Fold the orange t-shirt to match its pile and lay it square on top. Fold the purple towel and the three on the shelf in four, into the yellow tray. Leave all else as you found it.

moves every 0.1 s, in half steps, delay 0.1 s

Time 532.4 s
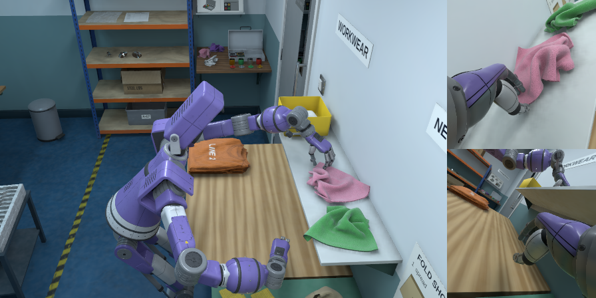C534 R556799515517582555524443578034t515523624i521571625m504571625r487571622e475756460 L601738577513599498418512556028t514475625i521432625m504431626r488431621e523725634

Lt501495500i500505500m500505500r500505500
Lt501494500i500505500m500506500r500505500
Lt501494500i500505500m500506500r500505500
Lt500494500i500505500m500506500r500505500
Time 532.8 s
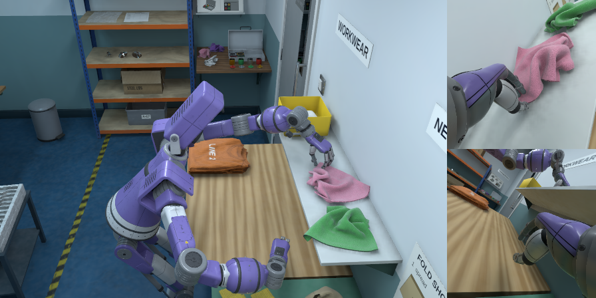C534 R556800515517582555524443578034t515523624i521571625m504571625r487571622e475756460 L601738577513599498418512556017t515471625i521438626m504438626r488437622e523725634

Lt500494500i500506500m500506500r500505500
Lt500494500i500506500m500506500r500505500
Lt501494500i500506500m500506500r500505500
Lt501494499i500506499m500506499r500505500
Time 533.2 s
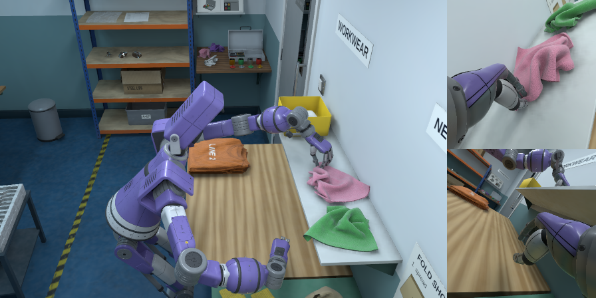C534 R556800515517582555524443578034t515523624i521571625m504571625r487571622e475756460 L601738577513599497418512556006t514465625i521444626m504445626r488443622e523725634

Lt501493500i500507499m500506500r500505500
Lt501492499i500507498m500506499r500505500
Lt501489497i499506498m501504498r500506500
Lt503472488i498516493m501509495r500504500
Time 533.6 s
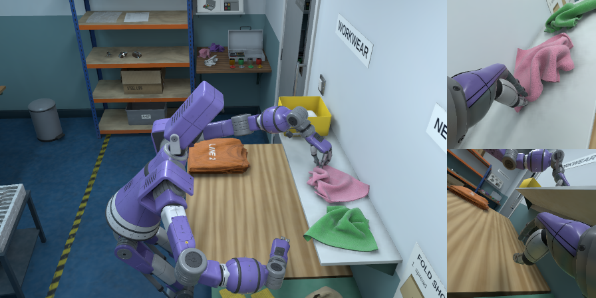C534 R556799515517582555524443578034t515523624i521571625m504571625r487571622e475756460 L601738577513599497418512556000t514463626i522448626m503449627r488449622e523725634

Lt506459478i497524488m502513492
Lt507456474i496526486m501515491
Li494525487m503514492
hold
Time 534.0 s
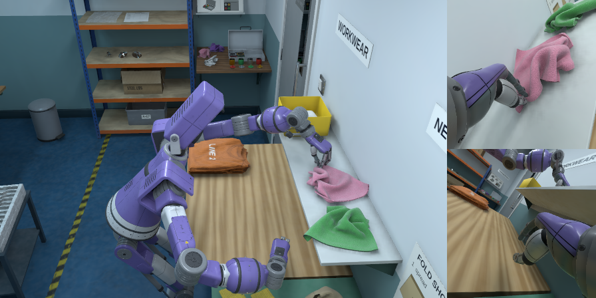C534 R556800515517582555524443578034t515523624i521571625m504571625r487571622e475756460 L601738577513599497418512556000t514460625i522449626m503451626r488453622e523725634

hold
hold
Lt507457475i496526486
hold
hold
hold
hold
hold
L502508502
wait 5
L502502502500500500500
L500496502498500498500
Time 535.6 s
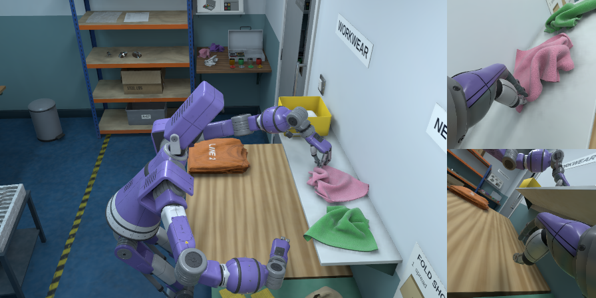C534 R556800515517582555524443578034t515523624i521571625m504571625r487571622e475756460 L601738577513599497418513556000t513460625i522449626m503451626r488453622e523725635

L498488502496500496500
L496480504494500494500
L496472504494500494500
L496472502494500494500e497488516
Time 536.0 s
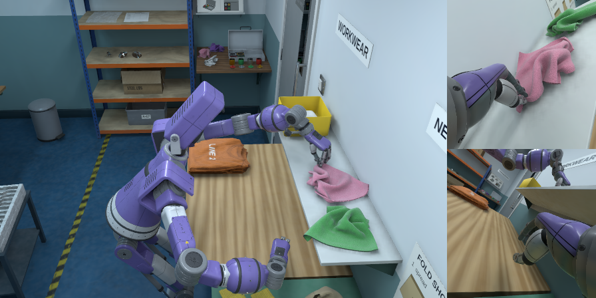C534 R556800515517582555524443578034t515523624i521571625m504571625r487571622e475756460 L601735577517598494419517556000t513460625i522449626m503451626r488453622e523725637

L496474502494500494500
L496476502494500494500
L496480502
L498484502496500496500
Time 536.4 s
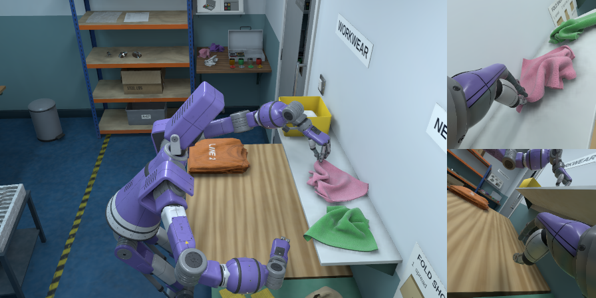C534 R556799515517582555524443578034t515523624i521571625m504571625r487571622e475756460 L600730578521597490420523555000t513460625i522449626m503450626r488453622e523724640

L498492500
L500498500
hold
hold
L498490500498496500500
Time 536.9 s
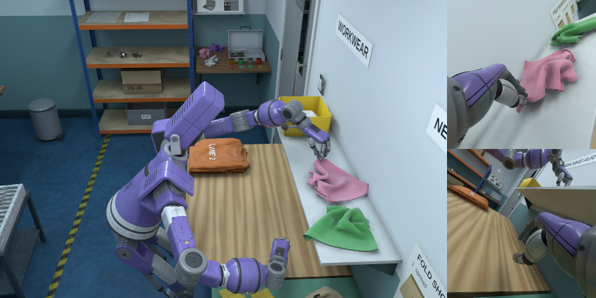C534 R556800515517582555524443578034t515523624i521571625m504571625r487571622e475756460 L600728578522597489420525555000t513460625i522449626m503450626r488453622e522724641

L494478502494490500500
L492468504490484498500
L490466506490480498500
L490462508488476495500
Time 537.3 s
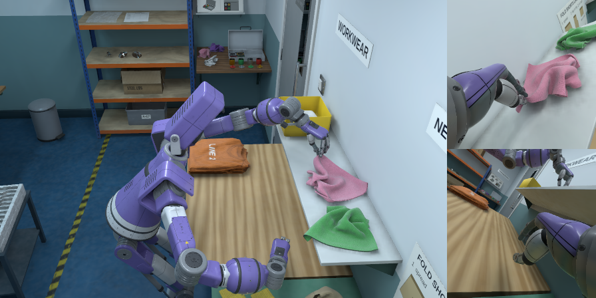C534 R556800515517582555524443578034t515523624i521571625m504571625r487571622e475756460 L599723578524596486416528547000t513460625i522449626m503450626r488453622e522722642

L490458508486474495500
L490458510486470495500
L490460510486470495500
L490462510486468493500
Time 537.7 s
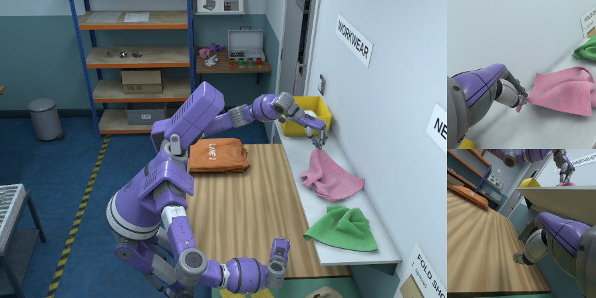C534 R556800515517582555524443578034t515523624i521571625m504571625r487571622e475756460 L597715580530594483410534527000t513459625i522449626m503450626r488453622e521719644

L489462511486466491500
L489466513488466491500m503515492e490478508
L491468516488468491500
L493470516490470494500
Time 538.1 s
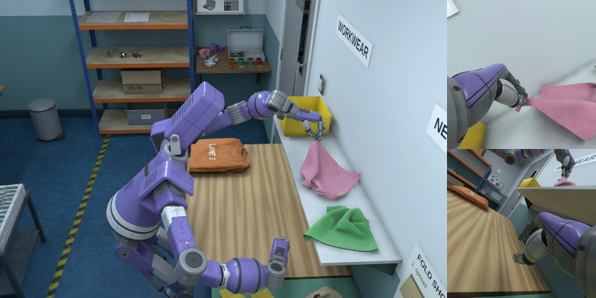C534 R556800515517582555524443578034t515523624i521571625m504571625r487571622e475756460 L595707582540590482409541501000t513459624i522449626m503450626r488453622e519715645

L493476514490472494500
L493480512490474494500
L495484512492478494500
L497488512494482496500
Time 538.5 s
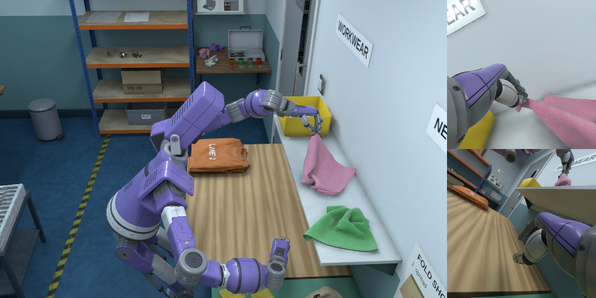C534 R556800515517582555524443578034t515523624i521571625m504571625r487571622e475756460 L594702585547587484413544480000t512459624i522449626m503449626r488453622e518712644

L498492510496484496500
L498496506
hold
L500500500
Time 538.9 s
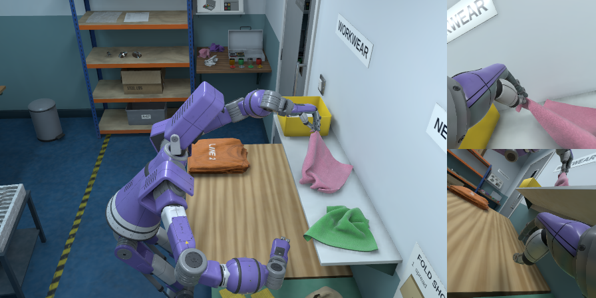C534 R556800515517582555524443578034t515523624i521571625m504571625r487571622e475756460 L594701587551585487416546472000t512458624i522449626m503449627r488453622e518711644

hold
hold
L500500500498500500500 B499501500
B494503500
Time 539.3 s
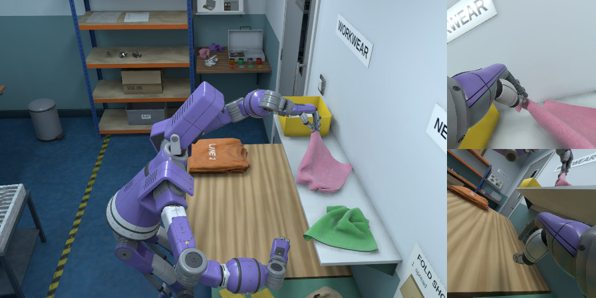C534 R556800515517582555524443578034t515523624i521571625m504571625r487571622e475756460 L594701587551585487416546472000t512458624i522449626m503449627r488453622e518711644

B485507500
B474511500
B463516500
L492496502 B454520499
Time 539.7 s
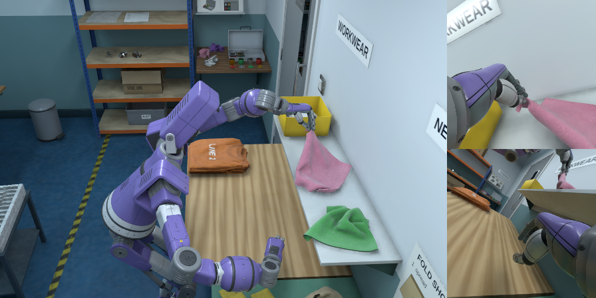C534 R549800518517582555524443578034t515523624i521571625m504571625r487571622e470756462 L587701590550585486416545472000t512458624i522449626m503449627r488453622e512711646

B448524499
B443526500
B439527500
B437528499
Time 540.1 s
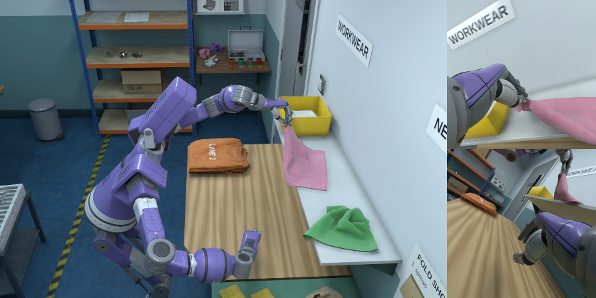C534 R526800527517582555524443578034t515523624i521571625m504571625r487571622e448756471 L564701599551585486416546472000t512458624i522449626m503449627r488453622e491711654

B436529499
B439528500
B443525500
B449523500
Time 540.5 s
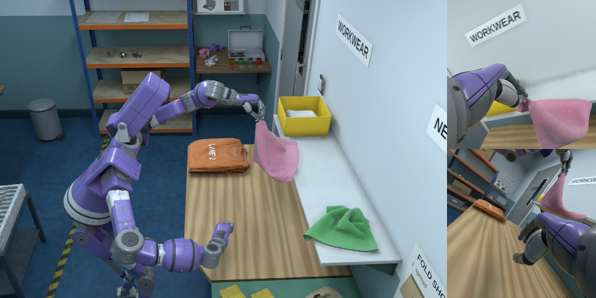C534 R499799538517582555524443578034t515523624i521571625m504571625r487571622e422756481 L537700609551585486416546472000t512458624i522449626m503449627r488453622e465711665

B456520499
B465516499
B475511500
B485506500
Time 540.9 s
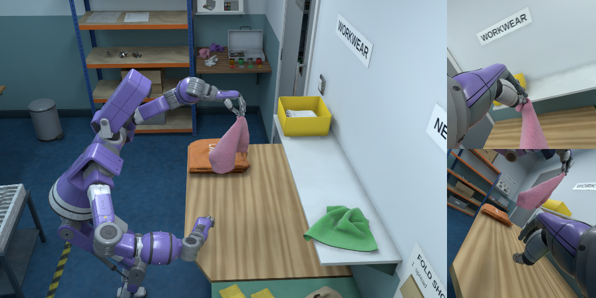C534 R481799544518582555524443578034t515523624i521571625m504571625r487571622e402756489 L519700616551585486416546472000t512458624i522449626m503449627r488453622e445711672

hold
hold
hold
hold
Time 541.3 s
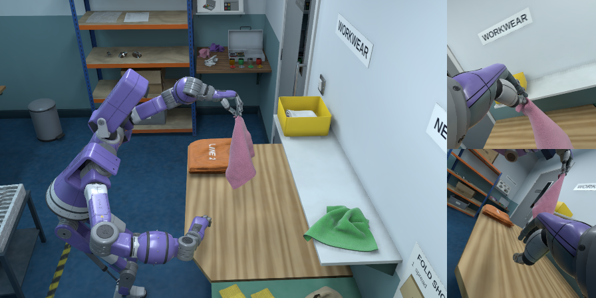C534 R479800545517582555524443578034t515523624i521571625m504571625r487571622e398756490 L517701616551585486416546472000t512458624i522449626m503449627r488453622e442711674

hold
hold
hold
hold
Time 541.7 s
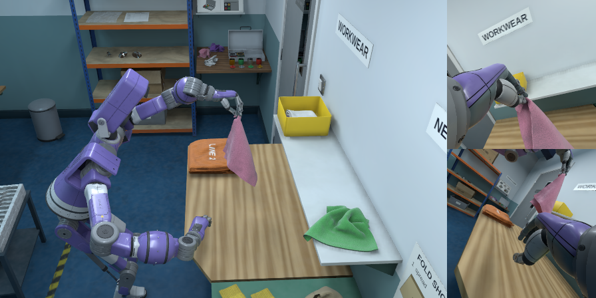C534 R479800545517582555524443578034t515523624i521571625m504571625r487571622e398756490 L517701616551585486416546472000t512458624i522449626m503449627r488453622e442711674

hold
hold
hold
hold
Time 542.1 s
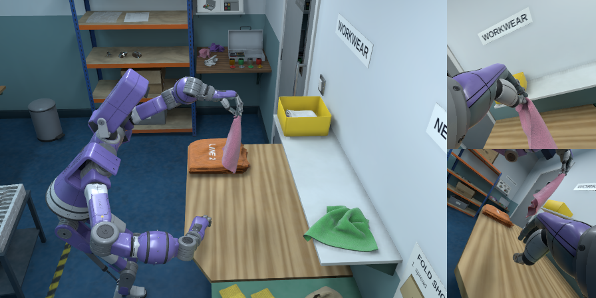C534 R479800545517582555524443578034t515523624i521571625m504571625r487571622e398756490 L517701616551585486416546472000t512458624i522449626m503449627r488453622e442711674

hold
hold
hold
hold
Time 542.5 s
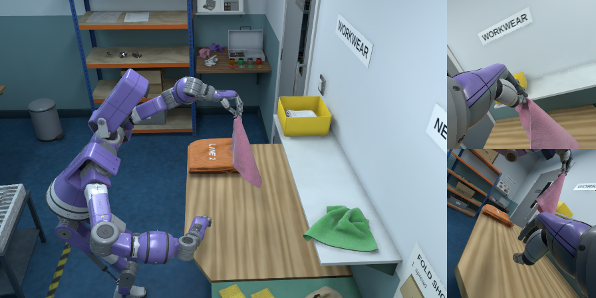C534 R479800545517582555524443578034t515523624i521571625m504571625r487571622e398756490 L517701616551585486416546472000t512458624i522449626m503449627r488453622e442711674

hold
hold
hold
hold
